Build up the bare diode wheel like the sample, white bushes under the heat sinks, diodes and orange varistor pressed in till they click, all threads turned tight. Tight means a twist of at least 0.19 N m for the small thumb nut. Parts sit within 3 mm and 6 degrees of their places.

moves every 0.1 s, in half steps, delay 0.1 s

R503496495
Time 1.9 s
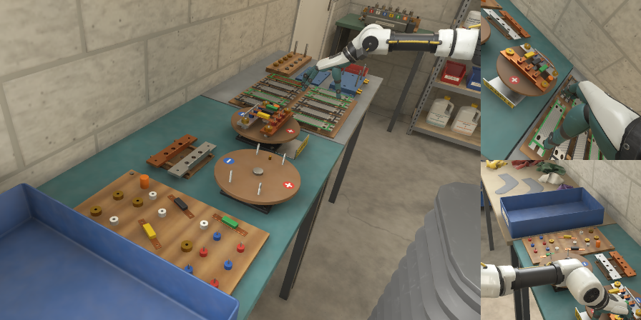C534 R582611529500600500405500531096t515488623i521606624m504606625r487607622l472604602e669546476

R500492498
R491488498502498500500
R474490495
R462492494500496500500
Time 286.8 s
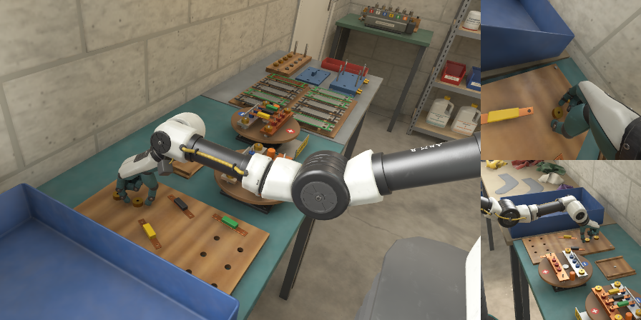C534 R457644412500600501400500505020t515522624i515572625m506543574r490540566l478539559e548589371

hold
Rt500504500i499496500
hold
R501496496i500495500
Rt500503500i500495500
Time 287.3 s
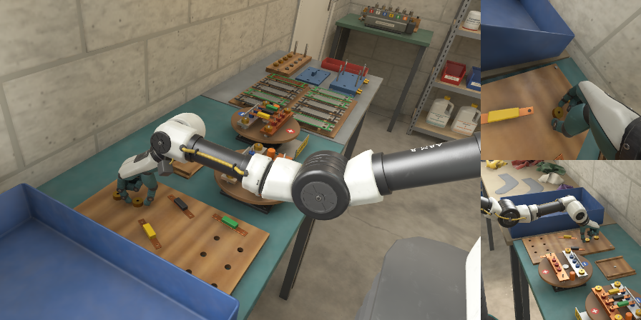C534 R457644412500600501400500505015t515526624i515569625m506543574r490540566l478539559e548589371

Rt500503500i500495500
Rt500503500i500495500
Rt500503500
Ri501496499r500500499
Rt500507498i501492497m500500497r500500497l501501498
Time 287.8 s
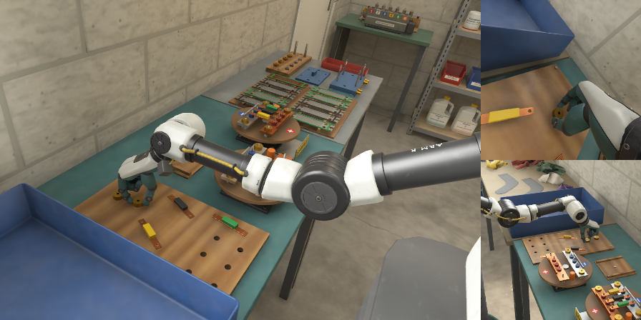C534 R457644412500600501400500505011t515528624i515565626m506543574r490540566l478539559e548589371

Rt501509498i502490497
Rm500500497r500500497l501501497
Ri501492498m500500497r500500497
Rt501505499i500495499m500500497r500500497l500500498
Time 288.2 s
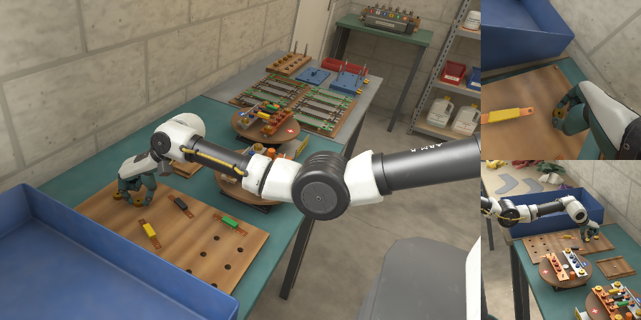C534 R457644412500600501400500505010t515528624i516563625m506543572r490540564l479540557e548589371

Rt501504499i500496499m500500497r500500497l500500498
Rm500500497r500501498
R502490498t500504499m500500499
R502478498
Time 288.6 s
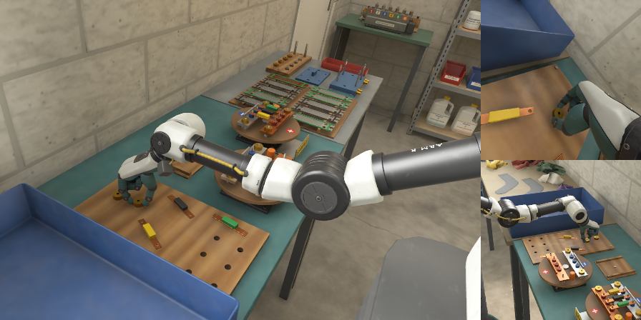C534 R457644412500600501400500505010t516528624i515563625m506544568r490540560l479540554e548589371

R515460505500498500500
R538440515500496500500
R563432526500492500500t500505499
R580438532500490500500t501506499i501494499r500501500
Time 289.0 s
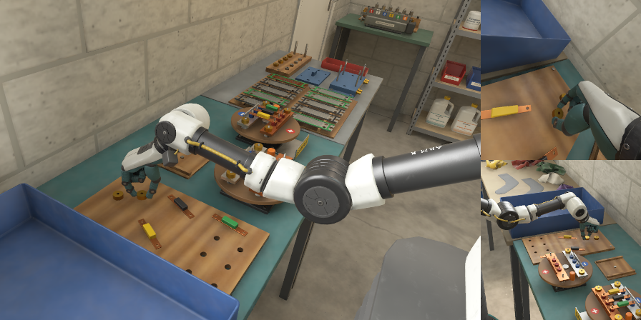C534 R460637413500600501400500503010t515528624i515563625m506544567r490541560l479540554e551592371

R590448539500488500500t501507498i501493498m500501499r500501499l500501499
R594456542498488498500t501508498i501492498m500501498r500501498
R599460543498488498500t501509498i501491498m500500497l500501498
R599464543500488498500t501510497i501491497m500500497r500501498
